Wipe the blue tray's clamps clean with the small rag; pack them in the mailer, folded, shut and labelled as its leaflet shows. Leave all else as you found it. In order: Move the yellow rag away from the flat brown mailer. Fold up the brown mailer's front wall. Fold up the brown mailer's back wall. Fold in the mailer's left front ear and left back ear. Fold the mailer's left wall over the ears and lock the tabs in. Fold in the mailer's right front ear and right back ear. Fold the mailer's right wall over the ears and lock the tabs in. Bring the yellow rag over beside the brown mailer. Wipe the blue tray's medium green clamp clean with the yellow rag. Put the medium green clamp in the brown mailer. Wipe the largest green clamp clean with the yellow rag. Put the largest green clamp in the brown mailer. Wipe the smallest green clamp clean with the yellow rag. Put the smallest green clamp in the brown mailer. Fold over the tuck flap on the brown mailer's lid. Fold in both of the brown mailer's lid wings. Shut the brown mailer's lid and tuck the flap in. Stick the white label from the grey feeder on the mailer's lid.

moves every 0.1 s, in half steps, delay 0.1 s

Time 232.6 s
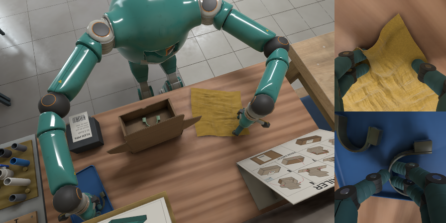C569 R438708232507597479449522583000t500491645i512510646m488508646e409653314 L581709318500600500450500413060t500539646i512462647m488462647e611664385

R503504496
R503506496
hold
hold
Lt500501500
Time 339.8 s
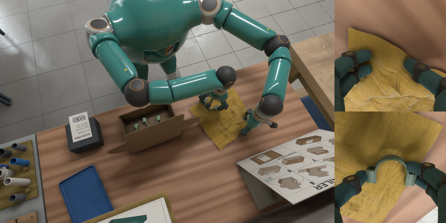C569 R552705340500600500414500552058t500460645i512529646m488541647e480645324 L589709318501600500450500413044t500528644i512467646m488467646e612664387

R545526474
R510528493
R482520509
R463508520
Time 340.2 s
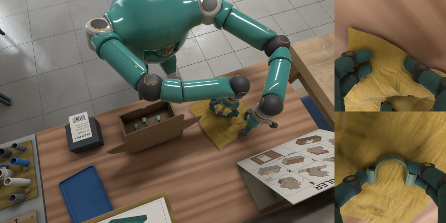C569 R562710335499600500414499552058t500460645i512529646m488541647e488649330 L589709318501600500450500413044t500528644i512467646m488467646e612664387

R451508526
R447508528
R448510530
R451510528
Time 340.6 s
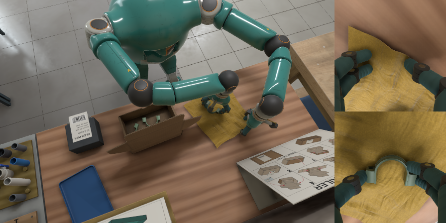C569 R552710340500600499414500552058t500460645i512529646m488541647e480647324 L589709318501600500450500413044t500528644i512467646m488467646e612664387

R467508518
hold
hold
hold
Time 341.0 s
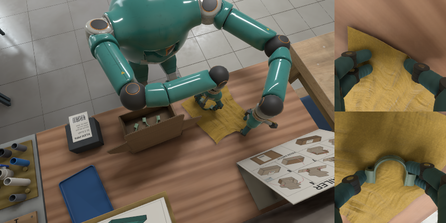C569 R546709343501600499415501552058t500459645i512528645m488540647e475647321 L589709318500600500449500414044t500528644i512467645m488467646e612664387

hold
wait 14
R475510517
R456510528
R448510534
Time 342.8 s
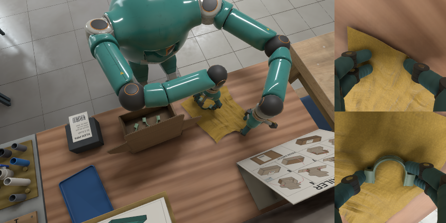C569 R543710346500600499415501552058t500458645i512527645m488540646e474646320 L589709318500600500449500414043t500527644i512467645m488467646e612664387

R457506526
R477494516
R503480501
R541476475 Lt500512501i500494501m500494501
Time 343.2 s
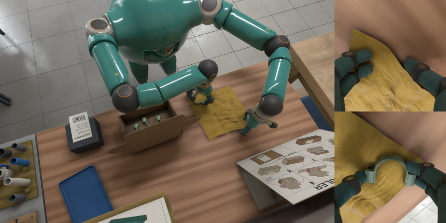C569 R537708350500600500415500552058t500459645i512528646m488541647e469646318 L589709318501600500450501413044t500528645i512467645m488468645e612664387

R572484456 Lt500514501i500493502m500492502
R584496448 Lt500515501i500493502m500491502
R585502450 Lt500512501i500493502
R577512453 Lt500509500i500493502m500491502
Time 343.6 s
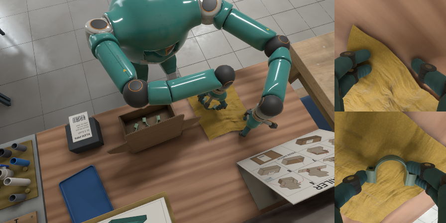C569 R551705341499600500415499552058t500460645i512528646m488541647e478645323 L589709318500600500450500413058t500540645i512465645m488465645e612664387

R567522459 Li500493502m500491502
R540528476 Lt500503500i500492502m500491502
R509526496 Lt500495500m500490502
R482516509 Lt500493500i500492503
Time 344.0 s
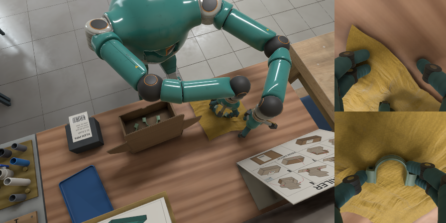C569 R562709334499600500414499552058t500460645i512528646m488541647e488649330 L589709317500600500450501413065t500546645i512464645m488464645e612664387

R463508520 Lt500492500i500491503m500490502
R448510530 Lt500494500m500489502
R438510537 Lt500498500m500489502
R433508540 Li500491503m500490502
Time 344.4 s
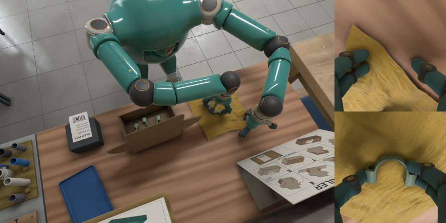C569 R553710340500600499414501552058t500459645i512528646m488541647e482648325 L588709317501600500450501413059t500538645i512463646m488462646e612664386

R431510540 Lt500501500
R433510540
R438510537e462492481 Li500492502
R457510526 Lm500495501
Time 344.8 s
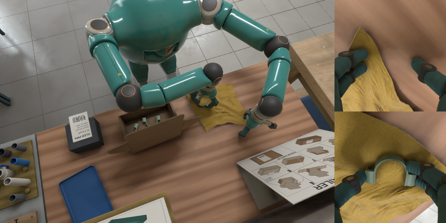C569 R540710348501600499415501552058t500459645i512528645m488540646e472647319 L588709317501600501451501413062t500539645i512462647m488459647e612664386

R479510512 Lm500496501
Lm500497501
Lm500498501
Li500493502m500499501
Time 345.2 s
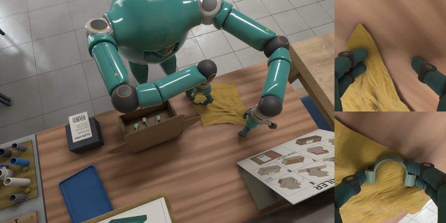C569 R536710350500600500415500552058t500458645i512527645m488540646e469645318 L588709317501600501451501413063t500539645i512461647m488458647e612664386

Lm500500501
R500506500501502502500 Lm500501501
R506494499501510502500 Lm500502501
R518480496500518500500
R553478490500514500500 Lm500503501
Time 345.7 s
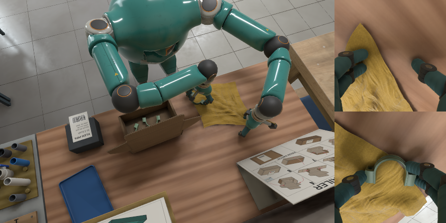C569 R536709350499600500416500555058t500459645i512528646m488541647e470645318 L588709318501600501451501413062t500539645i512462647m488458647e612664386

R588484484 Lm500504501
R602494481
R602502481 Lm500505500
R599514480 Li500493501
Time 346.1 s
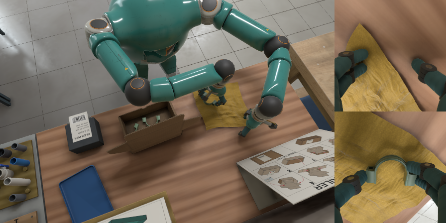C569 R552705347499600500420499560058t500460645i512528646m488541647e481644325 L589709318501600501451502413062t500539645i512462647m488459647e612664386

R591522482 Lm500505500
R556526488 Lm500506500
R516524497 Lm500506501
R485516510 Li500493502m500506501
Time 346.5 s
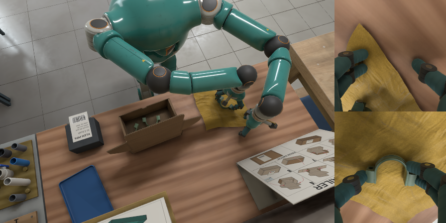C569 R569709344499600500420499560058t500460645i512528646m488541647e496648338 L589709318501600501450501413062t500539645i512462646m488460646e612664387

R467508523 Lm500507501
R451508533
R445508538 Lm500508501
R442508541
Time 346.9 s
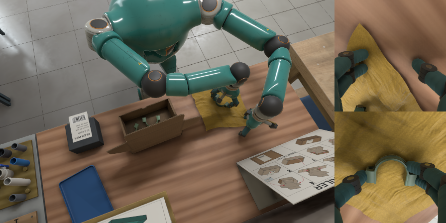C569 R563710349500600500420500560058t500459645i512528646m488541647e491648332 L589709318501600501450501413062t500540645i512462646m488460646e612664387

R441508542 Lm500509501
R441508542
R445508538
R465508524 Li500492502m500510500
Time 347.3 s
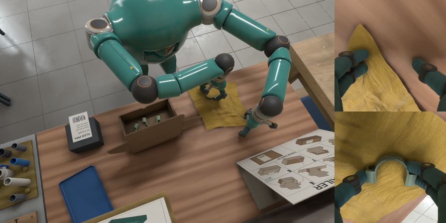C569 R550709358500600499420501560058t500459645i512528646m488541647e483646327 L589709318501600501450501413062t500540645i512462646m488460647e612664387

hold
Lt500499500
Lm500510500
Lt500499501
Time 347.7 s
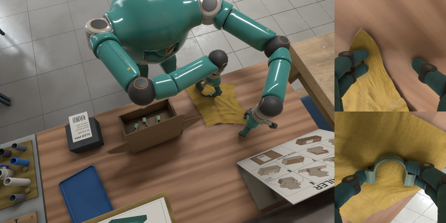C569 R547709360501600499420501560058t500458645i512527645m488540647e481645325 L589709318501600501451501413061t500539645i512462646m488461647e612664386

R495506504504498503500
R499494498510498497500 Lm500510500
R510478488517498489500 Lt500499500
R532472471520500486500
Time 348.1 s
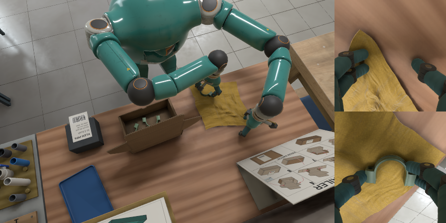C569 R547708361503600504420500560058t500459645i512528646m488541647e479646323 L589709318501600500450501413060t500539646i512462647m488462647e612664387

R549476458521500488500
R559488456521500488500
R561500452520500486500
R563512451520500486500
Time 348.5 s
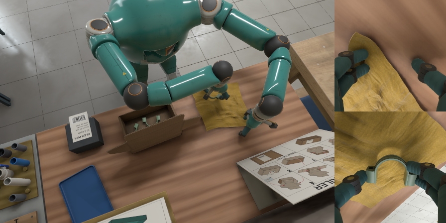C569 R556703354512598517420499560058t500460645i512529646m488541647e478649322 L589709318501600500450501413060t500539646i512462647m488462647e612664387

R561520452517500485500
R539524470511500490500 Lm500508500
R511520490
R487514511
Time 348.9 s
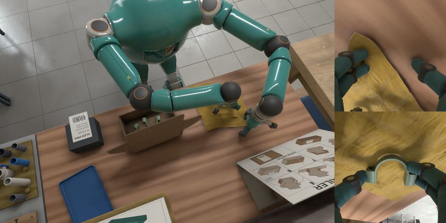C569 R567707345521593529420499559058t500460645i512529646m488541647e481656324 L589709318501600501450501413060t500539646i512462647m488463647e612664387

R470506521 Lt500499499
R457504530
R450504535 Lm500507500
R449504536 L504532500t500501500
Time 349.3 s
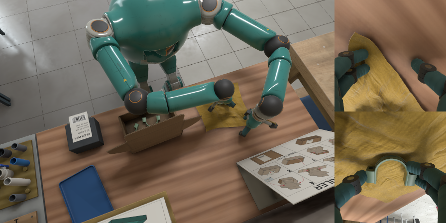C569 R561708350522593529420500560058t500460645i512528646m488541647e476657320 L589709318501600501450501413059t500538645i512462646m488463647e612664387

R450504535
R450504535
R453504532e472492487
R473504518 Lm500506500
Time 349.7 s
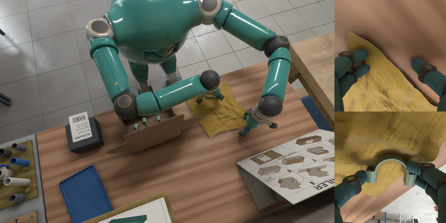C569 R549708359522593528420501560058t500460645i512528646m488541647e467657316 L589709318501600501450501413059t500539645i512462646m488463646e612664387

R493504504 Lt500501501
hold
Li500492502
hold
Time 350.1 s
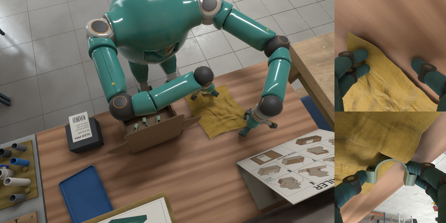C569 R545708361522593528420500560058t500460645i512529646m488541647e465656315 L589709318501600501450501413059t500538645i512462646m488463646e612664387

R505502496499500503500 Lm500505500
R511490490492496506500 Lt500502500
R521478483485494510500
R541480466482492513500 Li500492502m500504501
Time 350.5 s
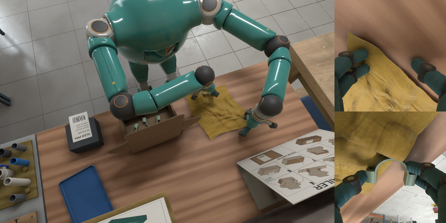C569 R546707361519595526419500559058t500460645i512529646m488541647e467654316 L589709318501600500450501413059t500538646i512462646m488463646e612664387

R558494450480492514500
R564504444479492512500
R564508444479492512500
R562516445479492512500
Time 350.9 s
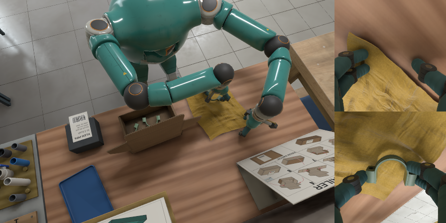C569 R556705351508599513416500554058t500460645i512529646m488541647e480648324 L589709318501600501450501413060t500539646i512462647m488463647e612664387

R558526450479492512500
R536526469 Lm500503500
R509522491
R483514506497500499500
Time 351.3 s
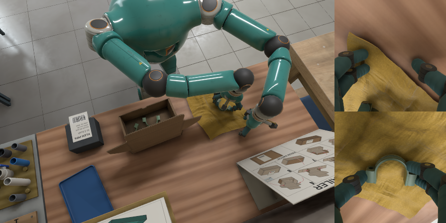C569 R566709342499600501413499549058t500460645i512529646m488541647e493648334 L589709318501600501450501413060t500539646i512462646m488463647e612664387

R464506518
R451506526 Lm500503501
R444506532
R441508533
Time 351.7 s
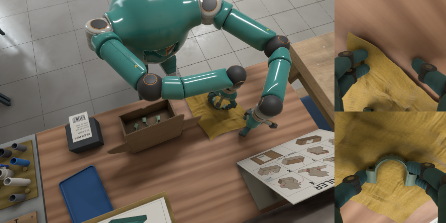C569 R559710345500600499413500549058t500460645i512529646m488541647e487648329 L589709318501600500450501413060t500539645i512462646m488463646e612664387

R441508533
R441506533
R438506532 Lm500502501
R436508533
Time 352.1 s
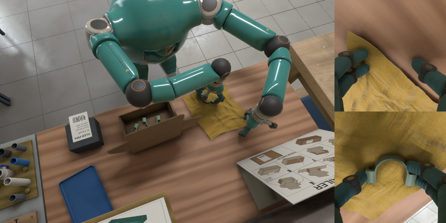C569 R547709352501600499413501549058t500460645i512528646m488541647e479646323 L589709318501600501450501413060t500539646i512462646m488463647e612664387

R447508528
R486504509
R527500487
R537490480
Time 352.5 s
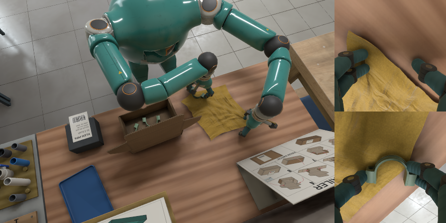C569 R538709358500600499413501549058t500460645i512529646m488541647e474645320 L589709318501600501450501413060t500539646i512462647m488462647e612664387

R533478482
R549476472
R568484462
R576496459 Lm500501501
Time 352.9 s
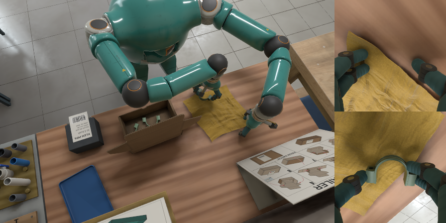C569 R546705353500600500413500549058t500460645i512529646m488541647e478644323 L589709318501600501450501413060t500539646i512461647m488462647e612664387

R574506460
R571516459 Li500493502
R566524461
R540526476
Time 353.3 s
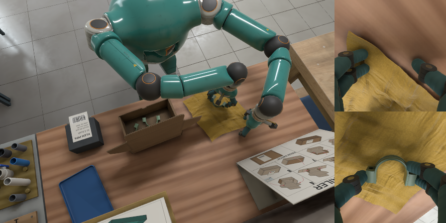C569 R562706344499600500413499549058t500460645i512529646m488541647e489647331 L589709318501600501450501413060t500539646i512461647m488462647e612664387

R510522493
R484514508
R464508518
R451506526
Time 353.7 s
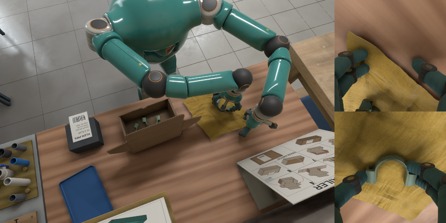C569 R565710342500600500413500549058t500460645i512529646m488541647e491649333 L589709318501600501450501413061t500539646i512461647m488462647e612664387

R443506530
R440508532
R440506532 Li500494502
R437508535e461490475 Lm500500501
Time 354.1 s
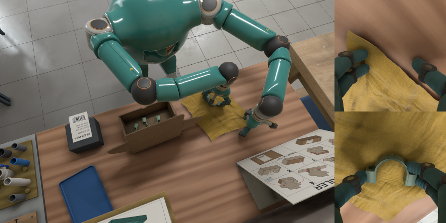C569 R553710349501600499413501549058t500459645i512528646m488541647e483647326 L589709318501600501450501413061t500539646i512461647m488462647e612664387

R438508537
R434508539 Lt500501500m500501500
R439508534 Lt500499500
R461508521 Lt500499500
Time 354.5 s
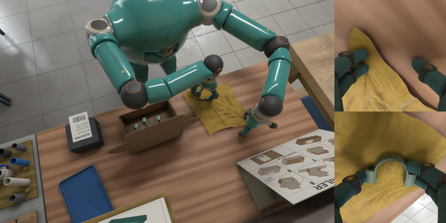C569 R541709356501600499413501549058t500459645i512528646m488541646e475645321 L589709318501600501451501413061t500540646i512462647m488461647e612664386

Lm500502501
hold
Lm500503501
hold
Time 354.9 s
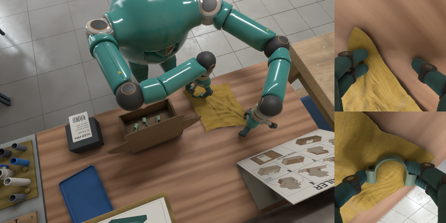C569 R536709359500600500413501549058t500459645i512528646m488541646e473645320 L589709318501600501450501413061t500539645i512461647m488461647e612664387

hold
R512492492499500503500
R530476483497500504500 Li500495501
R558474467496500502500 Lm500503500
R581482456496500502500 Lm500504500
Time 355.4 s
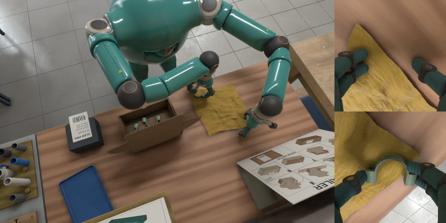C569 R538707357499600499413500549058t500460645i512529646m488541647e475643321 L589709318501600501450501413061t500539645i512461646m488461647e612664386

R590494452496500502500 Li500495502
R588506453495500503500 Lm500504501
R587518451
R580526454496500500500
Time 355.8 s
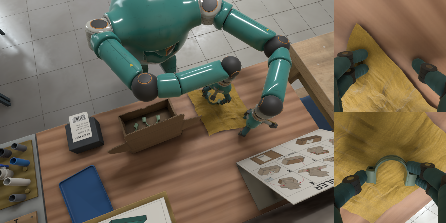C569 R556705347497600496413499549058t500460645i512529646m488541647e487644329 L589709318501600500450501413061t500539645i512461646m488461646e612664387

R549528472496500500500 Lm500504501
R514526491
R486518507 Li500495502
R468510516 Lm500505501
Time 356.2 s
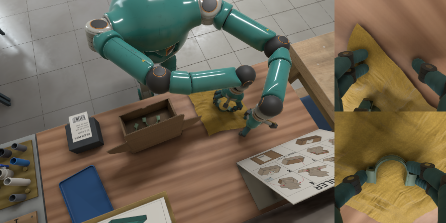C569 R566710342496600494413500549058t500460645i512529646m488541647e495648337 L589709318501600501450501413061t500539645i512462646m488461646e612664387

R456510524
R449510527
R446510531
R444512532 Li500495502
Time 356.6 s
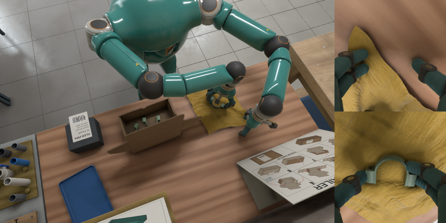C569 R558710346497600493413501549058t500459645i512528646m488541646e488646330 L589709318501600501450501413061t500539645i512462646m488461646e612664387

R444512532
R441512533
R441512533
R443510530
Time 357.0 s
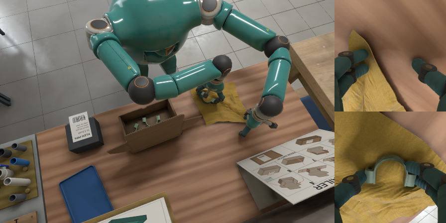C569 R546710353498600493413501549058t500459645i512528646m488540646e481645325 L589709318501600501451501413061t500539645i512462646m488461647e612664387

R463512520
R483512511
Lm500506501
Lt500499500
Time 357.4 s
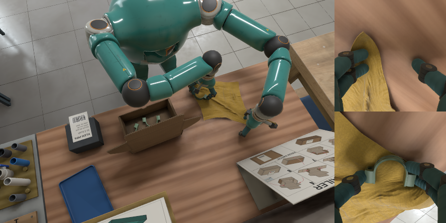C569 R539709356498600493413501549058t500459645i512527645m488540646e477644323 L589709318501600501451501413061t500539645i512462646m488461647e612664387

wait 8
Lt500498500
hold
hold
Lm500506500
hold
hold
hold
hold
R495512507 L509532496
R495512509 L514532493
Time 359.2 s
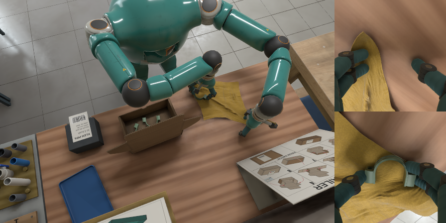C569 R539709356497600493413501549058t500459645i512527645m488540646e477644323 L589709318501600501450501413060t500539645i512462646m488462647e612664387

R494512510 L518532491t500499500
R494512510 L522532487m500507500
R495512512 L524532486
R495512512 L527532487t500501500
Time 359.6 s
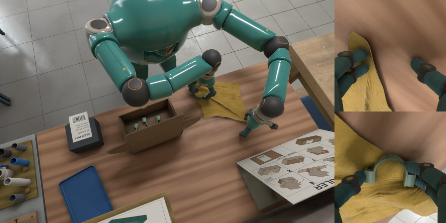C569 R539709357498600493413501550058t500458645i512527645m488540646e477644323 L589709317500600501451501413060t500538645i512461646m488461647e612664386

R495512512 L527532487i500497503
R494512514 L527532487i500498503
R494512514 L527532487t500501501
R494512514 L529532486t500502501i500499503
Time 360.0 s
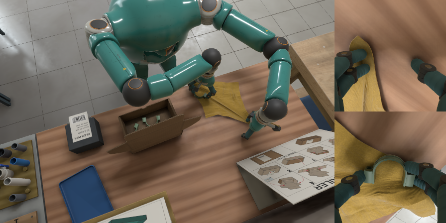C569 R539709359498600493413502550058t500457645i512526645m488539646e478644323 L591709315500600502452501413060t500538645i512459646m488463647e611664385

R492512515 L531534485m500505500
R492512515 L531534485i500500502
R492512515 L532534484i500501502
R492512515 L529534486t500501500
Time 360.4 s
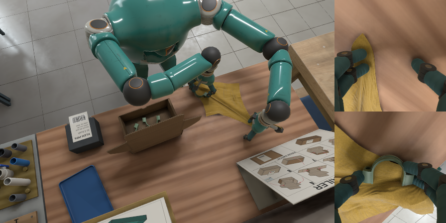C569 R539709360498600492413502550058t500456645i512525645m488537646e478643324 L594708313500600501452501412061t500539646i512460647m488463647e610664384

R495510512 L523534489i500501502m500504500
R498510505 L519534489
R499510503 Lm500502500
R501510502 Li500501502
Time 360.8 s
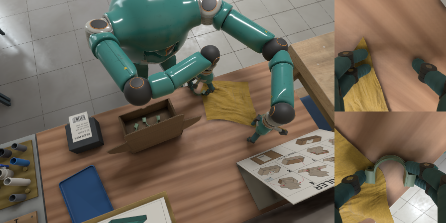C569 R538710362497600493413501549058t500458645i512527645m488540646e479643324 L597708311501600501451501413060t500540646i512461647m488464646e610663383

Lm500501501
hold
R502506499503500501500 Li500501501m500500501
R506488495508500498500 Lt500500499
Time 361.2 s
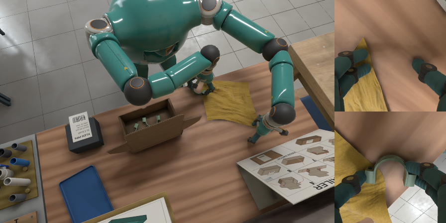C569 R538709363497600493413501549058t500459645i512528646m488540646e479643324 L598708311501600501451501413060t500540646i512461647m488464647e609663383

R517468489513504494500e486488494 Li500502501m500499500
R553462472509516496500
R590472456504528498500 Lt500499500m500498501
R609490449502534499500 Lm500498501
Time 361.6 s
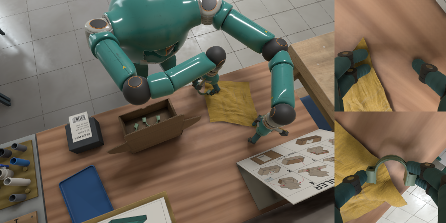C569 R545703359500600500417500556058t500460645i512529646m488541647e478642324 L598709311501600501451501413060t500539645i512461646m488464646e609663383

R612504447500536500500 Lt500499501
R601518451500532500500 Lm500497502
R584526459499526498500
R576530463499522498500 Li500503501m500497501
